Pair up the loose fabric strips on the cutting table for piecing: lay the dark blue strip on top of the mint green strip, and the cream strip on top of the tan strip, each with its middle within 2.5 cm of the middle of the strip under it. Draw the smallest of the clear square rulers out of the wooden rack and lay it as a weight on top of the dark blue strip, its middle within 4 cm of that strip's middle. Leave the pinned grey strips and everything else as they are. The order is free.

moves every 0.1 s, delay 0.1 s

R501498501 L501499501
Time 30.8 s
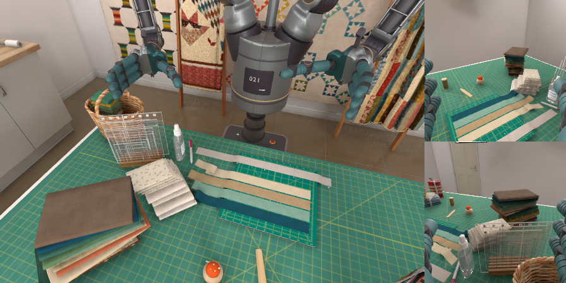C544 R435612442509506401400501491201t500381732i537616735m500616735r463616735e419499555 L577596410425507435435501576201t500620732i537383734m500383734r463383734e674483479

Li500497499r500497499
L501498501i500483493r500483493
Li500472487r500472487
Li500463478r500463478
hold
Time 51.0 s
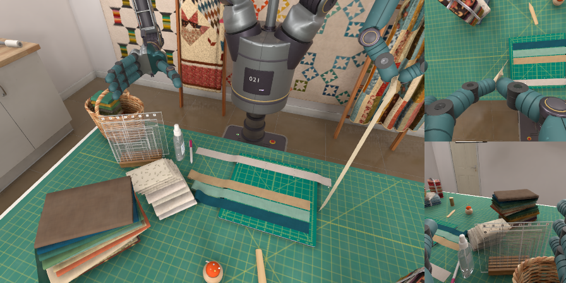C544 R435612443509506401400501491201t500381732i537616735m500616735r463616735e420498555 L588559360502595469409514538000t500516731i537375732m500489732r463376732e606454495

L483520507
L478523508
L474527510501500501500
L470529510
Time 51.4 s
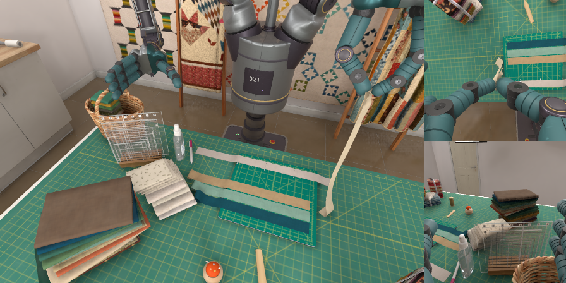C544 R434612442509506401400501491201t500381732i537616735m500616735r463616735e420498555 L580569362502595470408514538000t500516731i537375732m500489732r463376732e602455495

L468531511
L466533512501500501500
L466533512
L467533511
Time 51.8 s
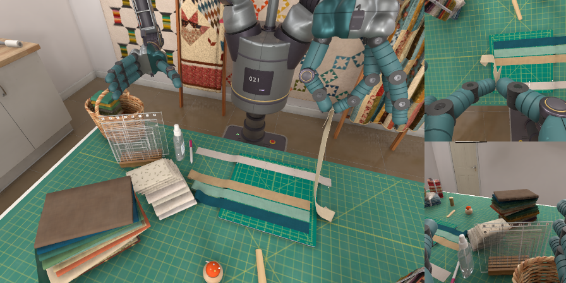C544 R434612443509507401400501491201t500381732i537616735m500616735r463616735e420498555 L563585368502596472408513537000t500516731i537375732m500489732r463376732e590458492

L466533511500500502500
L466533512
L467533512501500501500
L466532512
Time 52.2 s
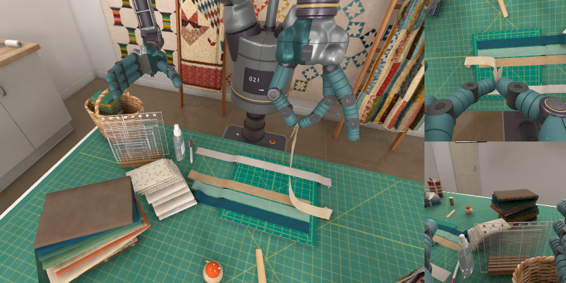C544 R434612443509507401400501491201t500381732i537616735m500616735r463616735e420498555 L550599372501596472408512537000t500516731i537375732m500489732r463376732e581461490

L465533511500500502500
L466533511500500502500
L467533512
L467532512500500502500
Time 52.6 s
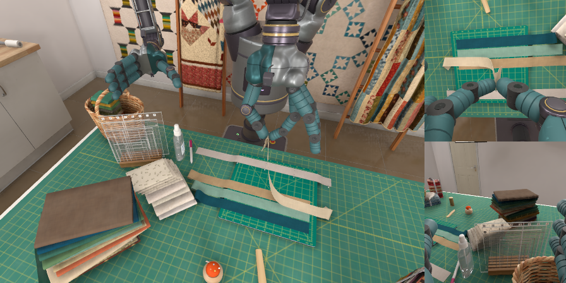C544 R434612443509507401400501491201t500381732i537616735m500616735r463616735e420498555 L534614376501596474408511537000t500516731i537375732m500489732r463376732e569467487

L466532511501500502500
L466533511
L467533511
L466533511500500502500
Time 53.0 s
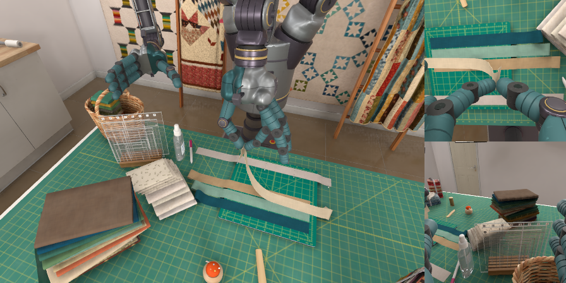C544 R434612443509507401400501491201t500381732i537616735m500616735r463616735e420498555 L519630381501597475407510536000t500516731i537375732m500489732r463376732e556476484

L466533511
L467532510500500502500
L467532511
L468530510500501502500
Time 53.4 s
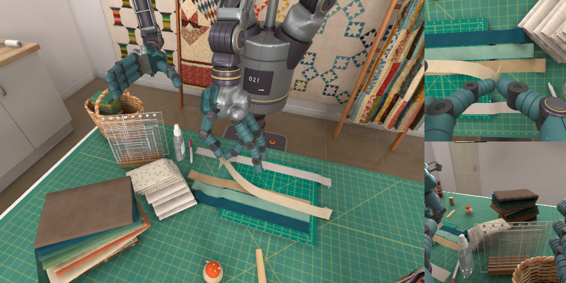C544 R434612443509507401400501491201t500381732i537616735m500616735r463616735e420498555 L501647386500597476407509536000t500516731i537375732m500489732r463376732e541489482

L472527510500501502500
L475523509
L479519507
L482516506
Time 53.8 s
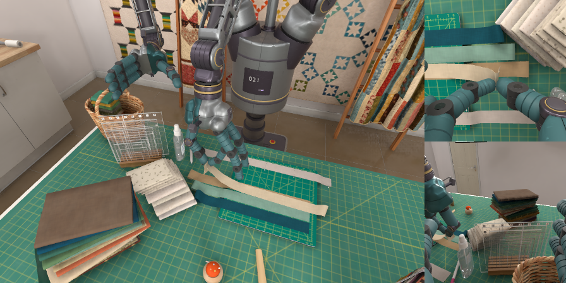C544 R434612443509507401400501491201t500381732i537616735m500616735r463616735e420498555 L491657390499597477407508536000t500516731i537375732m500489732r463376732e534496482

L484514505
L485514506
L486513505
L488510505
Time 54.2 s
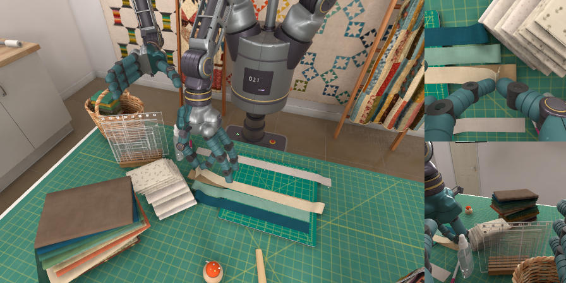C544 R434612443509507401400501491201t500381732i537616735m500616735r463616735e420498555 L483665392499597477407508536000t500516731i537375732m500489732r463376732e529503483

L492506504
L496503502
hold
L501499501500500501500
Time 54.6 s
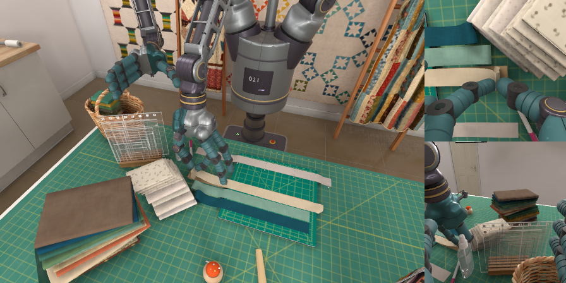C544 R434612443509506401400502491201t500381732i537616735m500616735r463616735e420498555 L480668393499597477407508536000t500516731i537375732m500489732r463376732e526507483

hold
hold
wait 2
L500498501
L498498501
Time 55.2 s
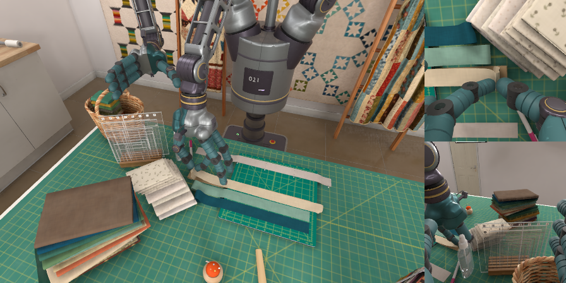C544 R434612443509506401400502491201t500381732i537616735m500616735r463616735e420498555 L479668393498597477407507536000t500516731i537375732m500489732r463376732e526507483

L496499501
L496499502
L498499502
L499498502
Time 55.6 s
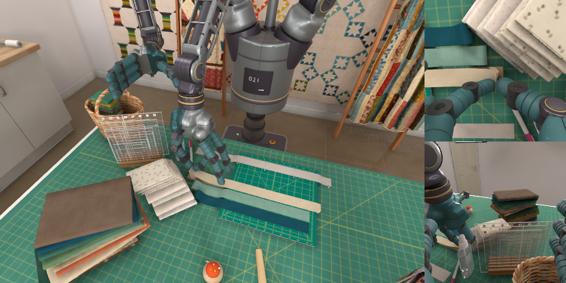C544 R434612442509506401400502491201t500381732i537616735m500616735r463616735e420498555 L477668393498597477407507536000t500516731i537375732m500489732r463376732e525508483

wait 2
Lt500496499i500501500m500504499
Lt500499500i500499499m500501500r500498499
Li500496498r500495498
Lt500502500i500487494m500498500r500487494
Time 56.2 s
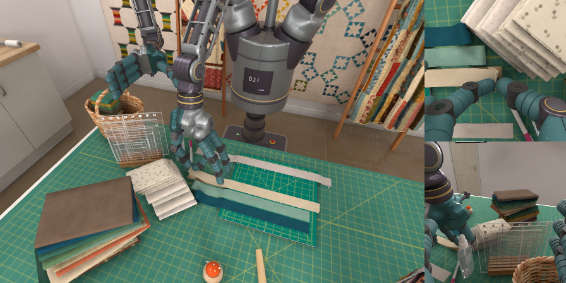C544 R434612442509506401400501491201t500381732i537616735m500616735r463616735e420498555 L477668394498597477407507536000t500516731i537376732m500489733r463376732e525508484

Lt500507500i500478488m500492501r500473485
Lt500510501i500472483m500488502r500473483
Lt500510501i500479486m500489502r500479485
Lt500508501i500482486r500485488
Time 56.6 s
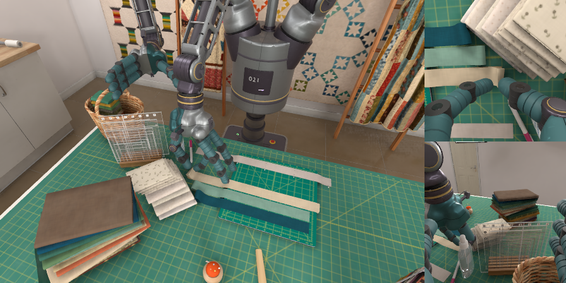C544 R434612443509506401400501491201t500381732i537616735m500616735r463616735e420498555 L477668394498597477407507536015t500523731i537349717m500480734r463348716e525508484

Lt500506500m500497500
Lt500502500
Lt500499500
hold
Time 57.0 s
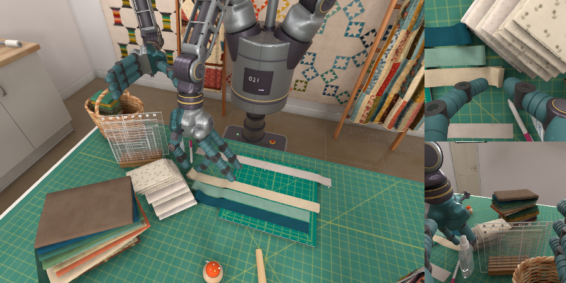C544 R434612443509506401400502491201t500381732i537616735m500616735r463616735e420498555 L477668394498597477407507536026t500529732i537336707m500475735r463336707e525508484

Lt500498500
hold
Lt500499500
Lt500502500m500497500
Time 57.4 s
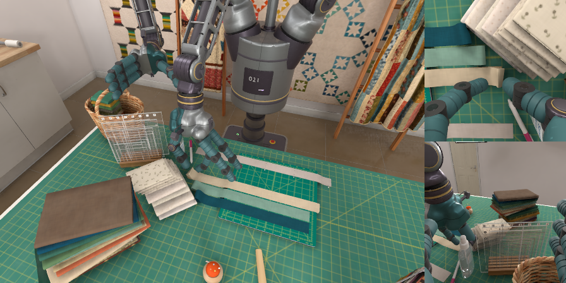C544 R434612443509506401400501491201t500381732i537616735m500616735r463616735e420498555 L477668394498597477407507536024t500527732i537336707m500475734r463336707e525508484

L502496500t500509500m500492500
L504493499t500510500
L506488498t500507500
L509485497
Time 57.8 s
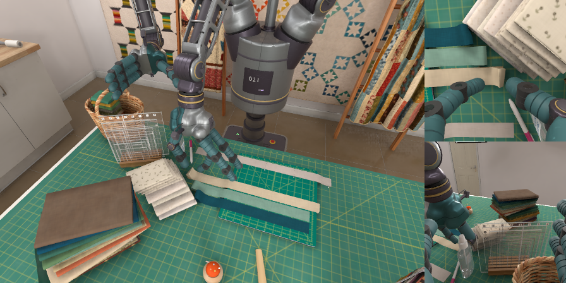C544 R434612442509506401400502491201t500381732i537616735m500616735r463616735e420498555 L478666393498597477407507536039t500536732i537336707m500468735r463336707e526506484

L513483492501501498500
L516485486502502496500t500499500
L518489478503503495500
L520492473503504494500
